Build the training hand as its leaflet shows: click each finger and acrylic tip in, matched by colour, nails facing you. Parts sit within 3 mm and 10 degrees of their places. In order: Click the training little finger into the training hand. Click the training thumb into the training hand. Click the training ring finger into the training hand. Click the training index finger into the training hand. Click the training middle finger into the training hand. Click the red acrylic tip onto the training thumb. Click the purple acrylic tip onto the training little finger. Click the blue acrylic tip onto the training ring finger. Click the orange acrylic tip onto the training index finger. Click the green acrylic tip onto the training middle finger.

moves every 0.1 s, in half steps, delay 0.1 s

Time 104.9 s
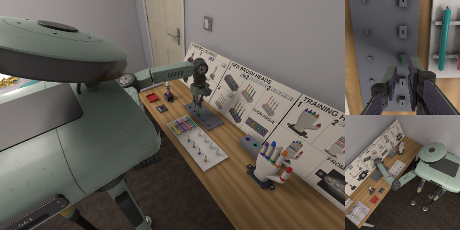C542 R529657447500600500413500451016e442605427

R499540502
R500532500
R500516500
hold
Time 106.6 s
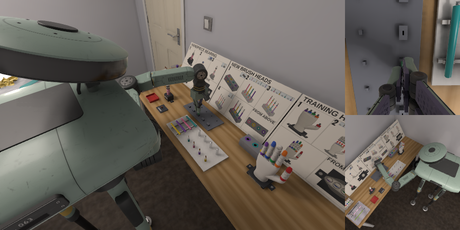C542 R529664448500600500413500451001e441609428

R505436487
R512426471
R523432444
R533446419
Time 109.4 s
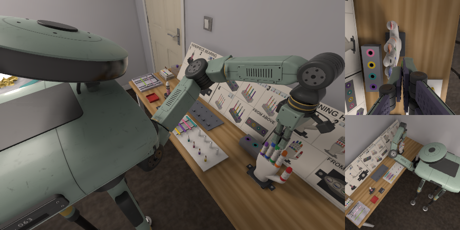C542 R585611341499600500414499449001e524581400

R515502510
R505500504
hold
hold
R503506502
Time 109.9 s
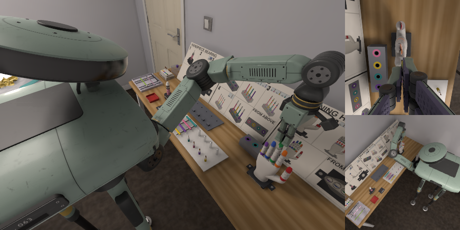C542 R588611343500600500414500449001e525581400

R505512504
R502514504
R500512503
R500512500
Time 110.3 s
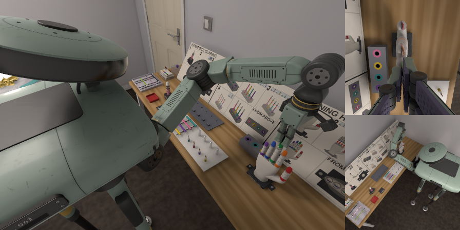C542 R588613343500600500414500449001e525582400

R500512500
R500514500
R500514500
R500518500
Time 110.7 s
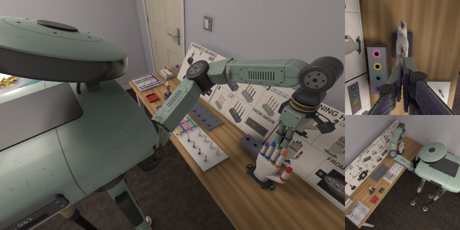C542 R588615343500600500414500449001e525583401

R500520500
R500516500
R500512500
R500506500
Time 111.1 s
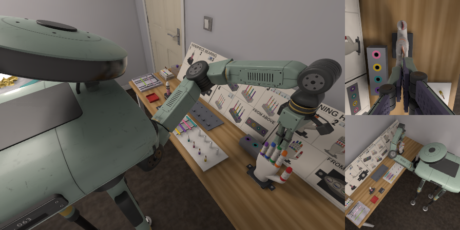C542 R588616343501600500414501449001e525584402

R500500500
R500498500
hold
hold
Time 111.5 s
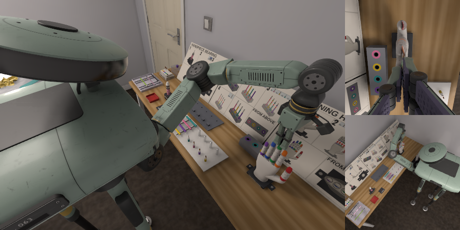C542 R588616343500600500414500449001e525584401

R500498500500500500514
hold
hold
hold
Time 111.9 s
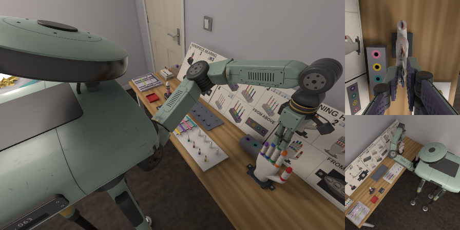C542 R588616343500600500414500449016e525583401

hold
hold
R500492500
R498478499
R492470491
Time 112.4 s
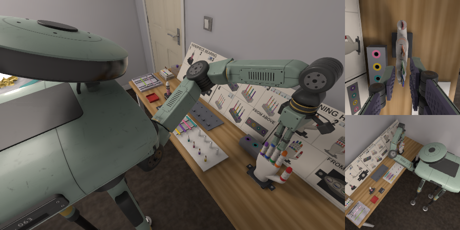C542 R588615343500600500414500449020e525583401

R479476478
R461484465
R449494452
R445498450
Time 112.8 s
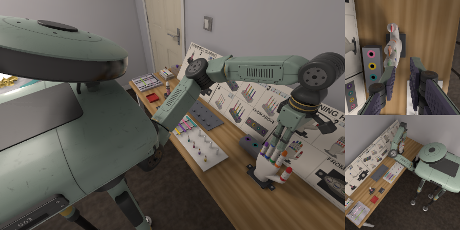C542 R583610338500600500414500449020e525580400

R450500451
R460500461
R471500472
R482500484
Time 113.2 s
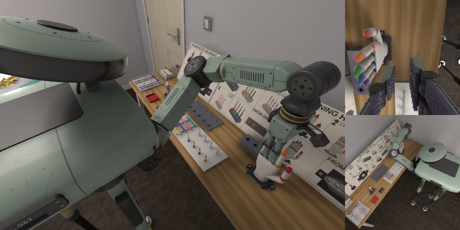C542 R573610329500600501414501449020e523577399

hold
hold
R500500500
hold
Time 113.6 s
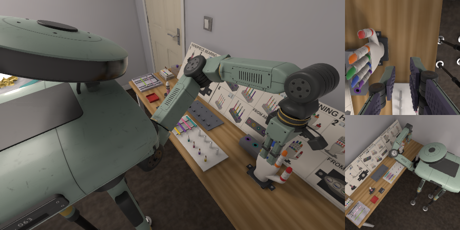C542 R571610327500600500414500449020e523577399

hold
hold
hold
hold
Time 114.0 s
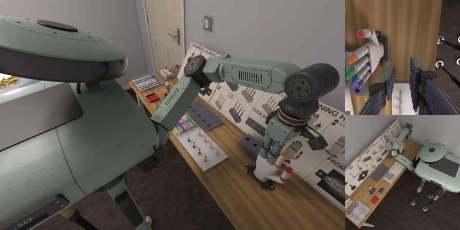C542 R571610327500600500414500449020e523577399

hold
hold
hold
hold
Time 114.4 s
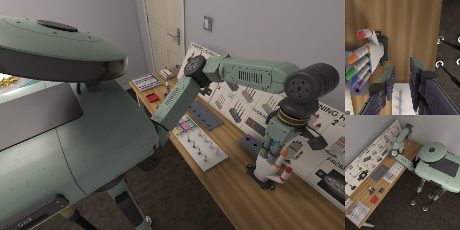C542 R571610327500600500414500449020e523577399

done
